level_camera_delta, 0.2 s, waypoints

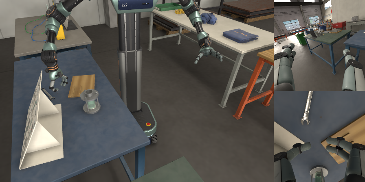R -498 734 1008, 3 100 3, 42 -4 91, 36, tips 0 -29 130, 12 25 131, -12 25 130. L 447 561 1071, -17 7 -98, -94 28 18, 126, tips 0 75 145, 12 -74 147, -12 -74 147. Base. Camera 808, 0 60 80, 100 0 0

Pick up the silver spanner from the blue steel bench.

R441522508498522502493t500505500i500496500m500496500 L500500500 B500500500
